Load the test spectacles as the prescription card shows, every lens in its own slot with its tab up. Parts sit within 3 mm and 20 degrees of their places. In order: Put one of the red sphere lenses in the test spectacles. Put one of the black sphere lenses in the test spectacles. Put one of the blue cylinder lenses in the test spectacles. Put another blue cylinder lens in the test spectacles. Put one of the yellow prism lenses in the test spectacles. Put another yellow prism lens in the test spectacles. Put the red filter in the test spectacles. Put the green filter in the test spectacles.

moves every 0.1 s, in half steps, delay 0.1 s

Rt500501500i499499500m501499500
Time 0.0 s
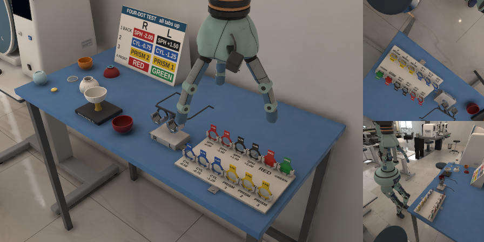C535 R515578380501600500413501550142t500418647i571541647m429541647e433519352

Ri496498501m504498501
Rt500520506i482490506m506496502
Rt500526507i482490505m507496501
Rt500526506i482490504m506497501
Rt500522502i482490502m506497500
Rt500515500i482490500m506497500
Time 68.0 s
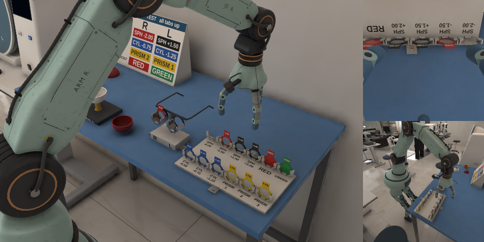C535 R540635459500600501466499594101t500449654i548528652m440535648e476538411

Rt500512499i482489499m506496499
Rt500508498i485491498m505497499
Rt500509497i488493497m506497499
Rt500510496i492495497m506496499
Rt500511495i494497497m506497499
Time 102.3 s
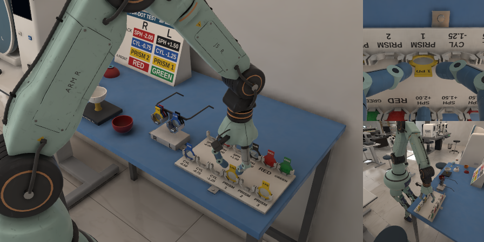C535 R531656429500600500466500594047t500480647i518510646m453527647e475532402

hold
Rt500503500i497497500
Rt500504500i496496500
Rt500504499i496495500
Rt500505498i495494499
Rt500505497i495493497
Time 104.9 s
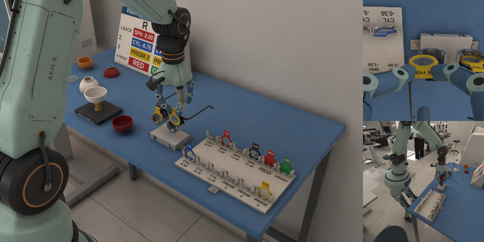C535 R492637470502600502463499593044t500482647i515509647m453527647e452524408

R498510512
hold
R500500500
hold
hold
R504502505501502502500
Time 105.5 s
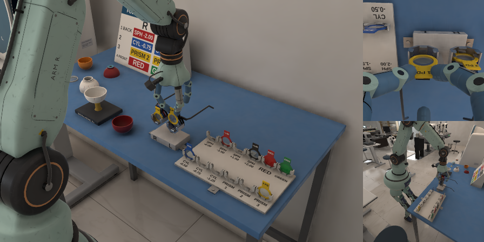C535 R491638471502600502463499593044t500482647i515509647m453527647e452525410

R508504508501504502500
R504510505500504500500
R501514502
R500514500
R499514498
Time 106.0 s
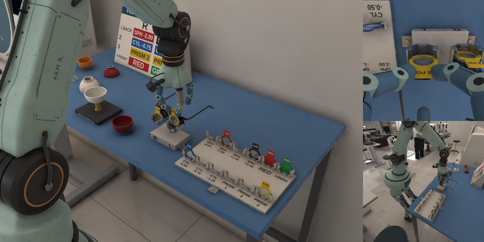C535 R492640472501600503465498594044t500482647i515509647m453527647e454527412

R500516500
R500516500
R500510500
R500504500
hold
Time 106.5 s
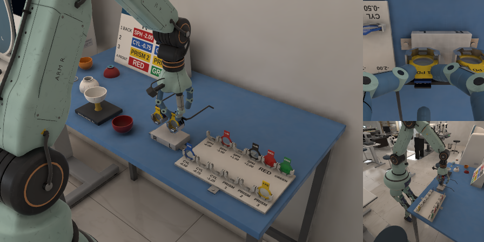C535 R492644472501600503465498594044t500482647i515509647m453527647e454528413

hold
Rt500491500i506503500
Rt500488499i509505500
Rt500489498i508505499
Rt500494500i505503500
Rt500502501i500501500
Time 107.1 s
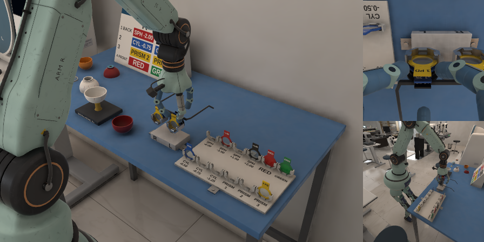C535 R492644472501600503465498594057t500471645i522513646m453527647e454528413

Rt500504501i499499501
Rt500504501
Rt500502500i499499500
hold
Rt500501500
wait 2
R500488500
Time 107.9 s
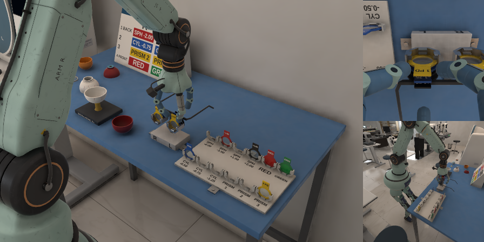C535 R492644472501600503465498594053t500475647i522512647m453527647e454528413

R504474498
R520468491
R542468482
R568478470
R584492463
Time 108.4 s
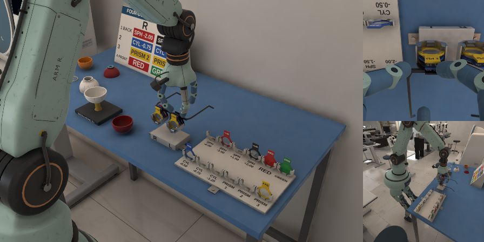C535 R499636470502600503465498594053t500475647i522512647m453527647e456526409

R590502461498500501500
R592508460
R591514458
R589516459
R590518461
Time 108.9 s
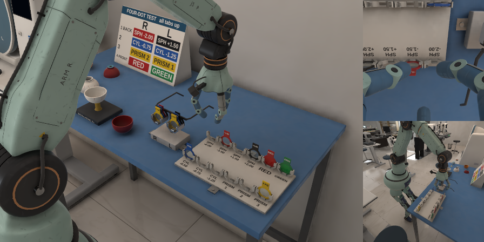C535 R524638459501600502465498594053t500475647i522512647m453527647e468532409

R590522461498500501500
R590526461
R588528462
R581528465
R569532468
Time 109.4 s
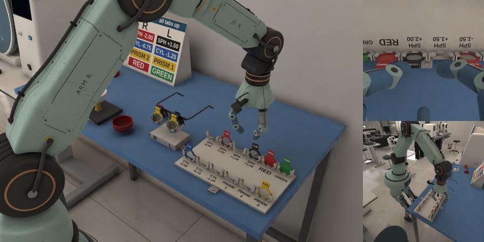C535 R548645448499600501465499594053t500475647i522512647m453527647e484542409

R553532477
R535530485
R517528493
R504526498
R500520500
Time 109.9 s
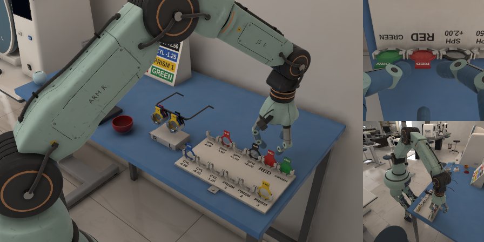C535 R559653444500600501465499594053t500475647i522512647m453527647e491549409

R500514500
hold
R498502501
hold
hold
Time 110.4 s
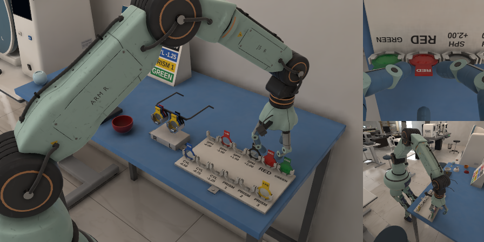C535 R559656444500600501465499594053t500475647i522512647m453527647e491550409

Rt500507500i493496500
hold
Rt500506500
hold
Rt500503499i497498499
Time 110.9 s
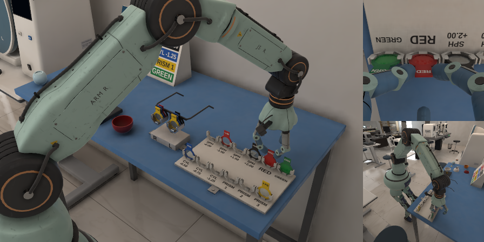C535 R559655444500600501465499594045t500481647i516510647m453527647e491550409

Rt500504499i496497499
Rt500505498i495496498
Rt500505498i494495498
Rt500505498i494494497
Ri494492496
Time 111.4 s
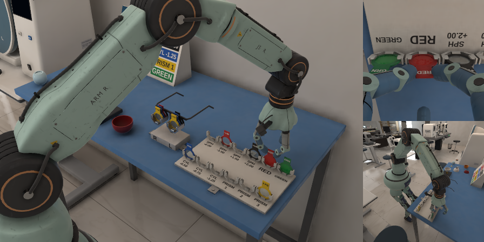C535 R559655444500600501465499594043t500483647i515510647m453527647e491550409

hold
hold
R500482500
R498464501
R488444503
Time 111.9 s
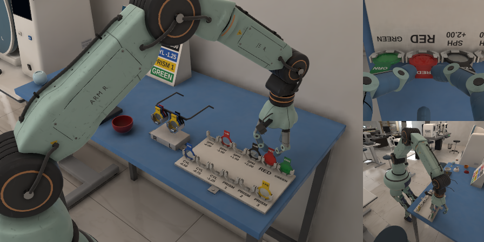C535 R558652444500600501465499594043t500483647i515509647m453527647e490548408

R473434508
R448434516
R423444525
R410458528500500500500
R404468531500498500500
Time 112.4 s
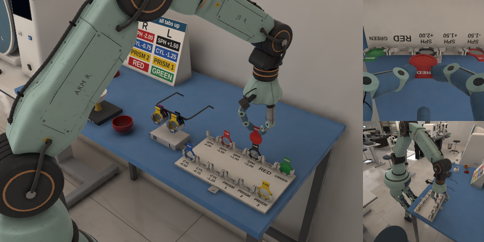C535 R542636449501600501465499594043t500483647i515509647m453527647e476535407

R405478533
R405484533501498502500
R403488533
R401490534502498499500
R402494536
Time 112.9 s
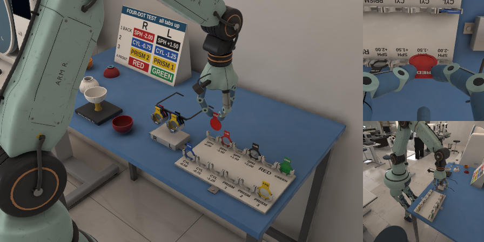C535 R516632457502600502463499593043t500483647i515509647m453527647e460526405

R405498537
R406502541501498502500
R405504543
R408508544
R414514548
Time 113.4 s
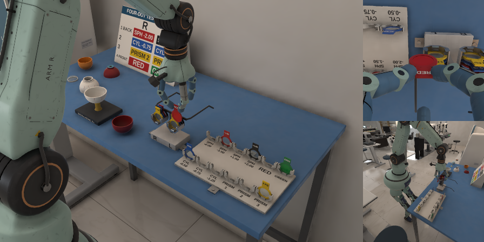C535 R489633468502600503462498593043t500483647i515509647m453527647e449522405

R430518550
R449520548
R476518539
R497514528
R505508515
